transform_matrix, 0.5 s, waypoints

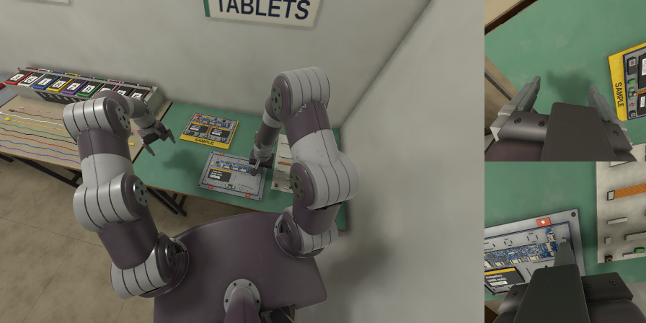R 363 -169 30, 1 0 -100, -43 -90 -1, 0. L 545 243 88, 1 0 -100, 50 -87 1, 94. Base. Camera 8 -13 722, 51 -11 -85, -21 -98 0
right matrix: 0.900 -0.435 0.009 0.363 -0.435 -0.900 0.002 -0.169 0.007 -0.005 -1.000 0.030; gripper: 0.000
left matrix: 0.868 0.497 0.010 0.545 0.497 -0.868 -0.004 0.243 0.006 0.009 -1.000 0.088; gripper: 0.094
base: 0.000 0.000 0.000

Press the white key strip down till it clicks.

right matrix: 0.899 -0.437 -0.006 0.362 -0.437 -0.899 0.001 -0.170 -0.006 0.002 -1.000 0.023
left matrix: 0.868 0.497 0.008 0.547 0.497 -0.868 -0.003 0.243 0.006 0.007 -1.000 0.086
